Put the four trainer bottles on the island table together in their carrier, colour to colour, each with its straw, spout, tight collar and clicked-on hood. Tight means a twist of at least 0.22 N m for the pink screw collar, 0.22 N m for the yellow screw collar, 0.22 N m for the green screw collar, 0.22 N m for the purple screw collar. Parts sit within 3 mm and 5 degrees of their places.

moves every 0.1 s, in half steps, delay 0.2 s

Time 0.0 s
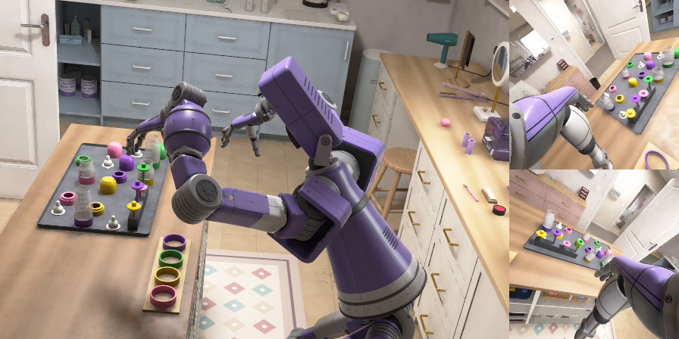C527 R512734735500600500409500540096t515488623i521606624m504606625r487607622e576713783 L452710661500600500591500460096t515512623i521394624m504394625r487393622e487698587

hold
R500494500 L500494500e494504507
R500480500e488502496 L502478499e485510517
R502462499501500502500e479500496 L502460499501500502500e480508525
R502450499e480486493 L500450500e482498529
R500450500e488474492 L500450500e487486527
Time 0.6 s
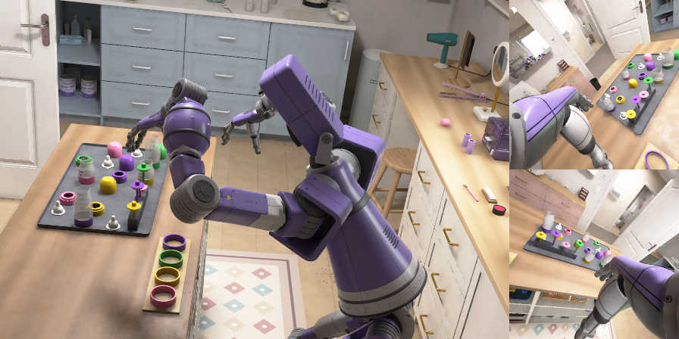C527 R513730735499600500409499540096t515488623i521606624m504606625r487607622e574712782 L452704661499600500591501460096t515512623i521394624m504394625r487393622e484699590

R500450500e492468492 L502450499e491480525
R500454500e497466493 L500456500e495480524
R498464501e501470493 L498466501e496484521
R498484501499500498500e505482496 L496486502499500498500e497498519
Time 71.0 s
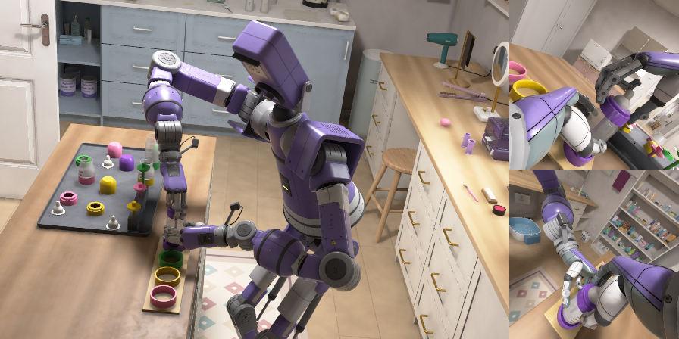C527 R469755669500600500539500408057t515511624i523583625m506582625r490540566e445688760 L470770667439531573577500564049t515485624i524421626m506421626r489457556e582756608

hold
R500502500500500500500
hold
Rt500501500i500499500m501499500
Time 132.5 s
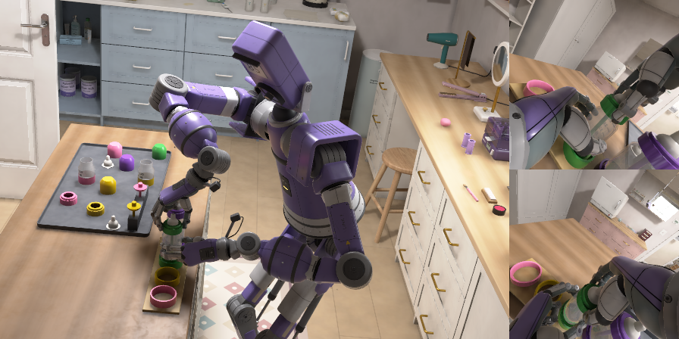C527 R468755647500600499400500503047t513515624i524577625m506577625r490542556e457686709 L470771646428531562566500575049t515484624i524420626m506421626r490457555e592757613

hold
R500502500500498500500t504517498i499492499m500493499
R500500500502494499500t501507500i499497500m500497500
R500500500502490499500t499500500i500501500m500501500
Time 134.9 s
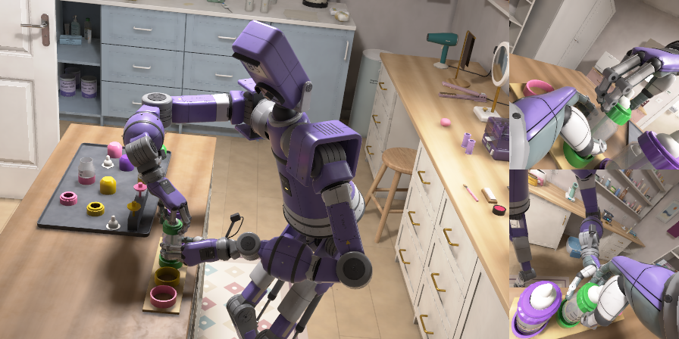C527 R468755647501600500592499462057t515511625i524583626m506582625r490540566e447708726 L470771646428531562566501575049t515484624i524421626m506421626r490457555e592757613

R499500498501414502500
R499498498501454502500
hold
hold
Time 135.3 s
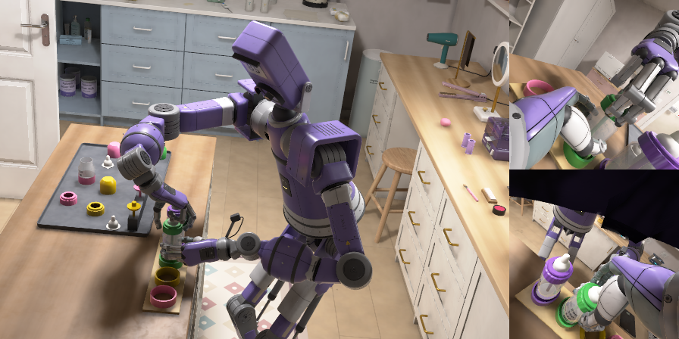C527 R469755647502600499598498519057t515511625i524583626m506582625r490540566e454707710 L470771646428531562566501575049t515484624i524421626m506421626r490457555e592757613

hold
R500502500501502502500t500504500i500496500m500495500
R500502500501506502500t500505500i500495500
R500500500501506502500m500495500
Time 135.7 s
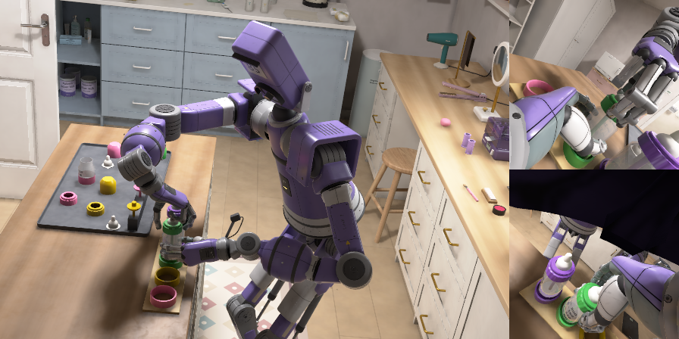C527 R469755647501600500598499520056t515511625i524582626m506582625r490540566e454707710 L470771646428531562566501575049t515484624i524421626m506421626r490457555e592757613

R500500500500512500500t500499500i500495500m501500500
R500500500500546500500t500504499i500498499m500498499e476496542
R498500501500582500500t501512498i499495499m500494498r500500498
R496500502500600500500t502520497i499492499m499490498r500500497e459492595
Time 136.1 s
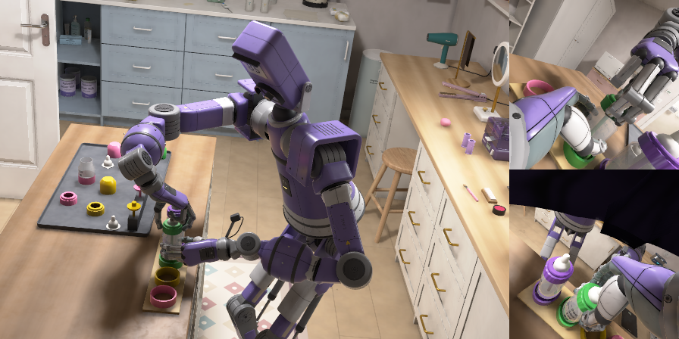C527 R469755647500600501600500494050t514514624i524578625m506579625r490540566e452706714 L470771646428531563566500575049t516484624i524420626m506421626r490457555e592757613

R498500501498602501500t502520497i499491499m500490498
R500500500498604501500t502520497i499489499m500488498r500500497e476472588
R500500500497602499500r500500497
R500500500497590499500e496438547 Lt502465490
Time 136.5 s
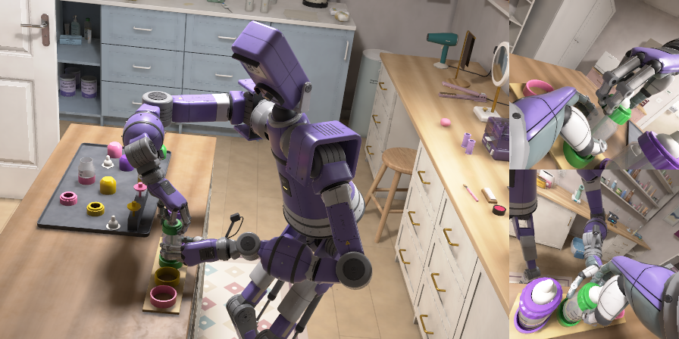C527 R468755647499600501575501434047t515516624i524578625m506578625r490540563e445703733 L470771646428531563566500575049t516484624i524420626m506421626r490457555e592757613

R500500500497578499500r500500497e503426529
R500500500497570499500
R500500500499568498500t502521496r500501497e516428498
R500500500500568500500
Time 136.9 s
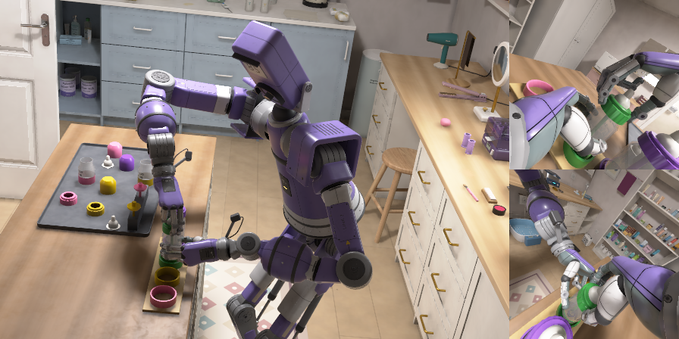C527 R468755647500600500524500403047t515515624i524577626m507578625r490540559e445689740 L470771646428531563566500575049t516484624i524420626m506421626r490457555e592757613

R500502500500568500500
R499502498500580500500r500501499
R499500498500592500500e511498452
R499500498498598501500e519492436
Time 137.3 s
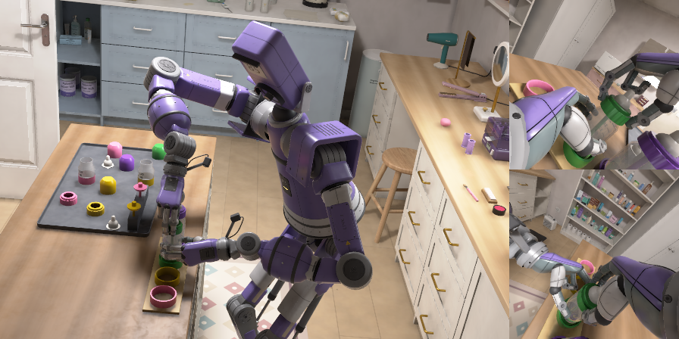C527 R469756647500600501462501408047t515515624i524577626m507578625r490542557e448681736 L470771646428531563566500575049t515484624i524420626m506421626r490457555e592757613

R499502498498600501500r500501499
R499500498500602500500e535500412
R499500498501606502500
R499502498501604502500e541510416
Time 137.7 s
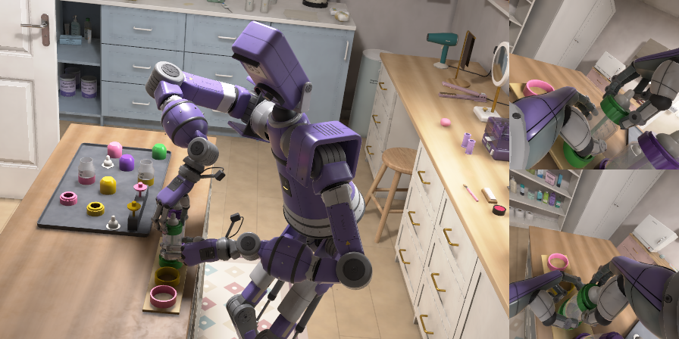C527 R468756647501600499414500450047t515515624i524577626m507577625r490543556e453680720 L470771646428531562566500575049t515484624i524420626m506421626r490457555e592758613

R500502500501598502500
R502500499503564501500
R503502501502526499500
hold
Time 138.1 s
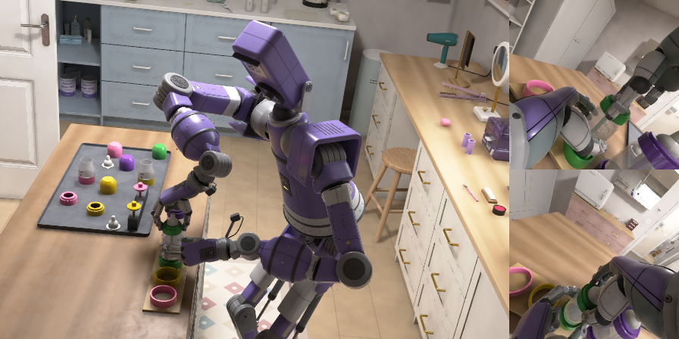C527 R468756647500600500401500512047t514515624i524576626m507577625r490543556e460683706 L470771646428531563566500575049t515484624i524420626m506421626r490457555e592757613

hold
R500500500500496500500t502517498i499493499m499492498
R499500498500492500500t501507499i500497499m500497499
R499500498500492500500t500499500i500501500m500501500
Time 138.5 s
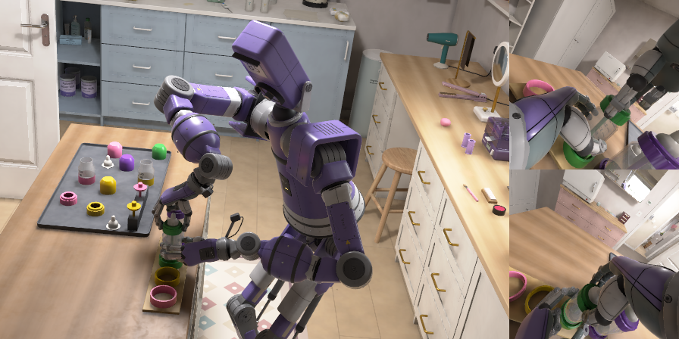C527 R469756647500600500401500513047t515515624i524576626m506577625r490543556e460684706 L470771646428531563566500575049t515484624i524421626m506421626r490457555e592757613

R500500500500484500500i500501500
R500500500500452500500t500499500i500502500m500502500e486484530
R500500500500418500500t500498500i500502500m500503500
R499500503500402500500t499496500i500504500m500504500
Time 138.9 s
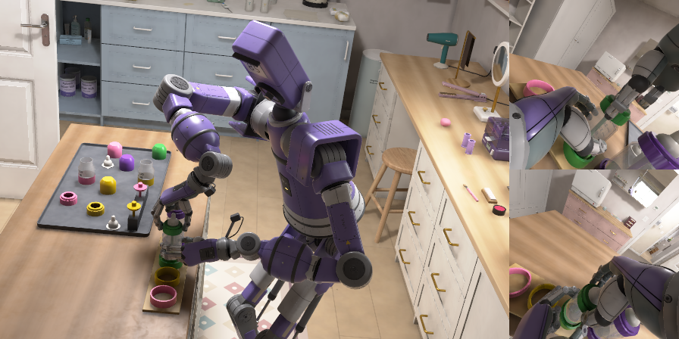C527 R469756647500600500400500494051t515512624i524578626m506579625r490543556e458682709 L470771646428531563566500575049t515484624i524421626m506421626r490457555e592757613

R498498501500396500500e462494585
R500500500500398500500t499498500
R501500502500398500500t500501500i500502500r500499504e470508584
R501500502499404498500r500499505
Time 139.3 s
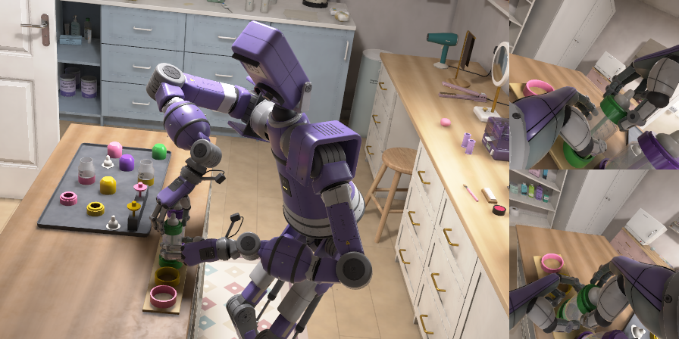C527 R468756647500600500431500428058t515509624i524582626m506583625r490543556e450681726 L470771646428531562566501575049t515484624i524421626m506421626r490457555e592757613

R501500502499412498500r500499506e493490546
R498502501499418498500r500499505
R497498499499430498500t500501500r500499505
R498498496499436498500
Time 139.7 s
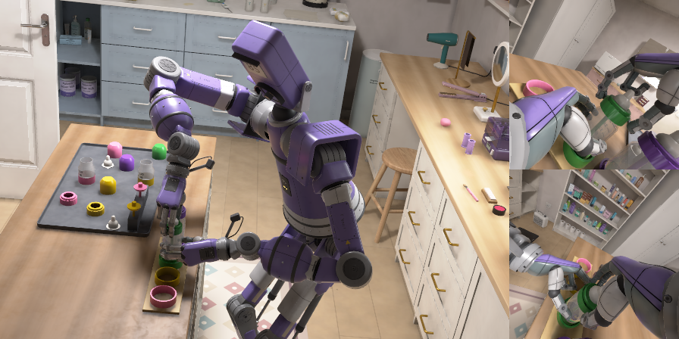C527 R469756647500600501491501400058t515510624i524583626m506583625r490541562e448680737 L470771646428531562566501575049t515484624i524421626m506421626r490457555e592757613

R498498496499436498500e479570513
R499500498499432498500e476608505
R499502503500426500500
R501500502498442501500
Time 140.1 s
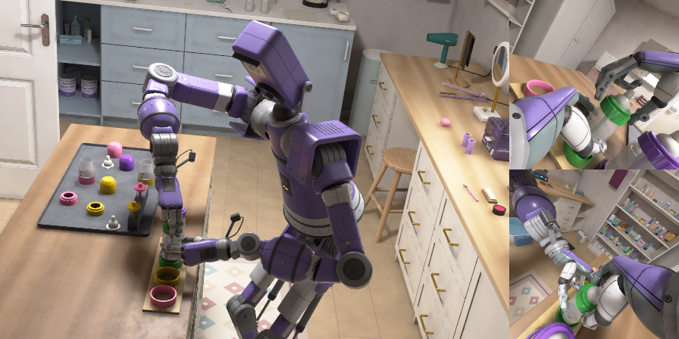C527 R469755647500600500539500408057t515511624i524583626m506583625r490541565e444693739 L470771646428531562566501575049t515484624i524421626m506421626r490457555e592757613

R502500499498474501500
R500500500500494500500
hold
Rt500501500i499499500m500499500
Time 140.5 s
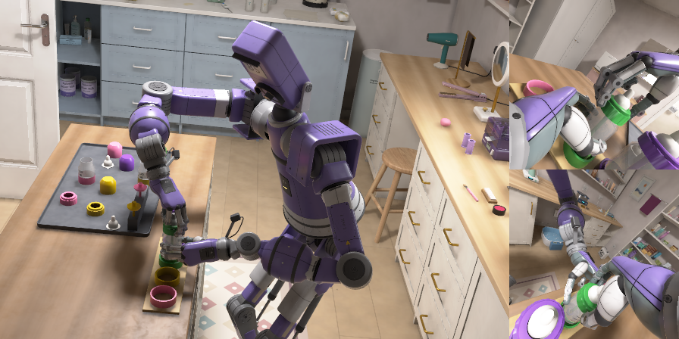C527 R469755647500600500562500421057t515511624i524583626m506583625r490541565e444700737 L470771646428531562566501575049t515484624i524421626m506421626r490457555e592757613

R499502498500502500500t500505500i499495500m500495500
R499500498500504500500
R500500500500506500500t500505500i500495500m500495500
R500500500500506500500t500499500i501500500m500495500
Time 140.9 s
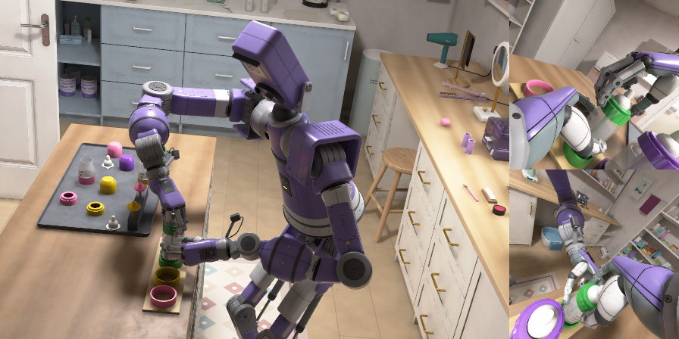C527 R468756647501600500560500420051t515513624i523580626m506579625r490541565e444700737 L470771646428531562566500575049t515484624i524421626m506421626r490457555e592757613

R500500500501524502500t500501500i500499500m500499500
R498502501501552502500t502516498i499493499m500493498r500500499
R501500502500568500500t503530494i498486498m500488496r500500497
R501500502500572500500t504536490i498482496m500484494
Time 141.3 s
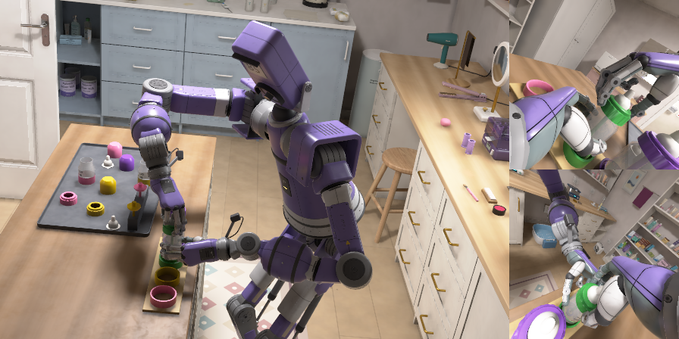C527 R468756647500600500543501410049t514514624i524579626m506577625r490541565e444696739 L470771646428531563566500575049t515484624i524421626m506421626r490457555e592757613

R502500499499562498500r500500497
R502500499497546499500t504536490i499480496m499482495r500500497
R502500499500538500500
R501500497500536500500r500500497
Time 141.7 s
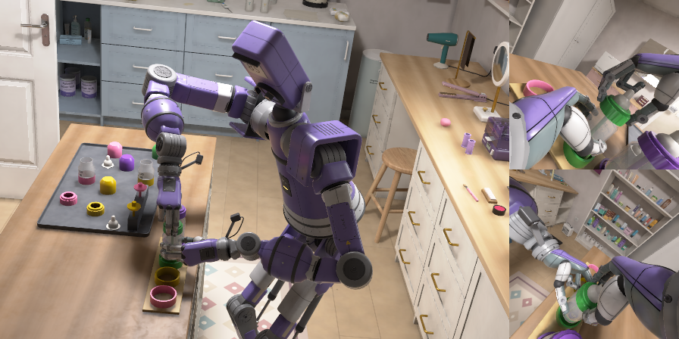C527 R468756647500600500500500400046t514516624i524578625m506576625r490541562e445687740 L470771646428531563566501575049t515484624i524421626m506421626r490457555e592757613

R501500497500536500500t505536489r500501497
R500500500498534501500
R500500500498534501500
R499500498499534498500t506536489r500501498e505496481
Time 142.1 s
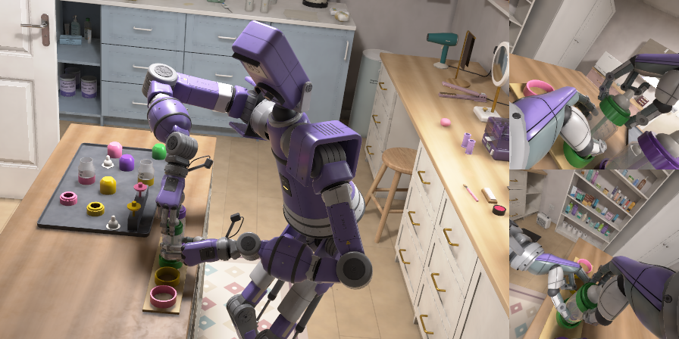C527 R468756647500600500474500403046t513516624i525577625m506576625r490542558e446687738 L470771646428531563566501575049t515484624i524421626m506421626r490457555e592757613

R501500497500534500500
R501500497500534500500
R499500498500534500500
R499500498500534500500
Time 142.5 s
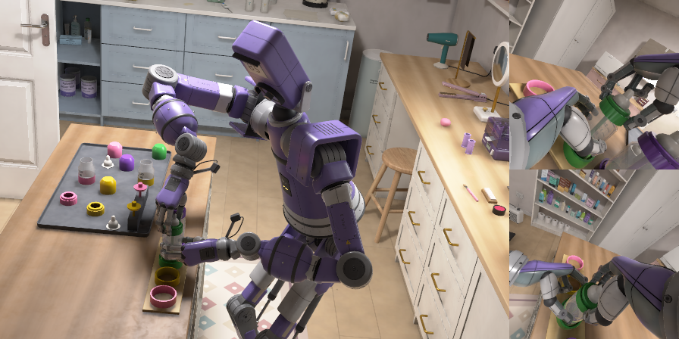C527 R469756647500600500451500413046t513516624i525577625m506576625r490542556e447686733 L470770646428531563566500575049t515484624i524421626m506421626r490457555e592757613

R499500498500536500500
R500500500500536500500t509537489i497482496r499501500
R500500500500536500500e511492469
R499500498500536500500t512537489 L500500500500498500500
